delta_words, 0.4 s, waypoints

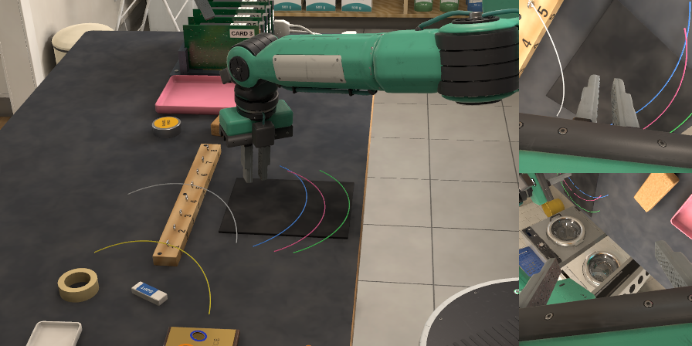R -113 544 1580, 41 69 -60, -25 72 65, 110. L -41 734 1245, -6 100 6, 94 4 34, 15. Camera 795, -2 51 86, 100 5 0

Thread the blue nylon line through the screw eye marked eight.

R right 0 L right 73 down 18 near 15 tipnear 3 cw 24 tipright 2
